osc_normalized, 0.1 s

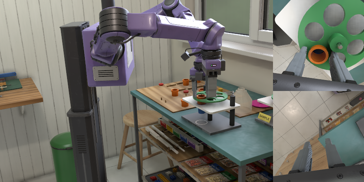R 455 -355 266, 0 0 -100, -6 100 0, 32. L 450 -34 151, 0 0 -100, 94 -35 -1, 52. Base. Camera 324 -1486 634, -11 95 -30, 99 10 -7

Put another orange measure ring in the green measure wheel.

[0.000, 0.000, 0.000, 0.000, 0.000, 0.000, 0.32, 0.001, 0.000, 0.037, 0.000, 0.000, 0.000, -0.10, 0.000, 0.000, 0.000]
